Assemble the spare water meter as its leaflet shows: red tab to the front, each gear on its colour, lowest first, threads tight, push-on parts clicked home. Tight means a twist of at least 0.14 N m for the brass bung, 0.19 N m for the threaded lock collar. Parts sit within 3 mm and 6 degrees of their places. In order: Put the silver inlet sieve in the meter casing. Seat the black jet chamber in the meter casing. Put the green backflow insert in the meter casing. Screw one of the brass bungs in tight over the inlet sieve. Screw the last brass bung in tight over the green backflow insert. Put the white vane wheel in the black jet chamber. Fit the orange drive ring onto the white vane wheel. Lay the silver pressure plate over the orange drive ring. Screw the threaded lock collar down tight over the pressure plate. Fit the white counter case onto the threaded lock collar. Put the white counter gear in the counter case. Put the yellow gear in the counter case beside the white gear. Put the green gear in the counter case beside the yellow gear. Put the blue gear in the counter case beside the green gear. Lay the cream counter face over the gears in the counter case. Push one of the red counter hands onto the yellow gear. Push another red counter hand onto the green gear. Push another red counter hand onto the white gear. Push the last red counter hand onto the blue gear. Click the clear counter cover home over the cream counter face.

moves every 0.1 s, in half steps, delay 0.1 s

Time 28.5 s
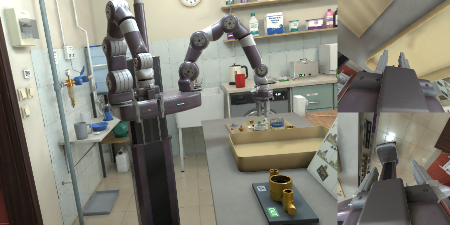C511 R474568563500600500410500457094e451455598 L611597639500600500565500424032e577478646

hold
hold
hold
L503502529500490500500
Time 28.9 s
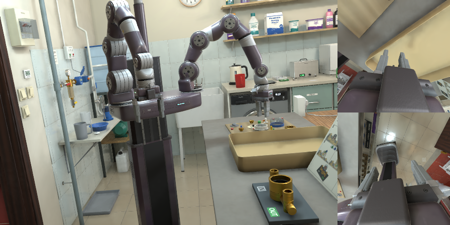C511 R474568562500600500410500457094e451455598 L611597638500600500565500424032e577478646

L510508559500476500500
L518516591500464500500
L525520617501456498500
L528522629501452498500
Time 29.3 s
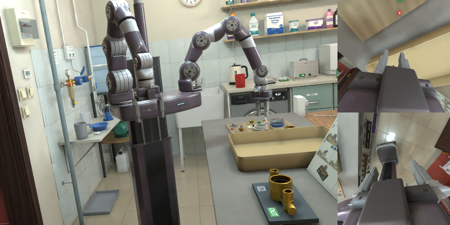C511 R474568562500600500410500457094e451455598 L615601656500600500581500442032e581481657

L528522632501454498500
L527522631503456499500
L526522633502456501500
L527520634503458499500
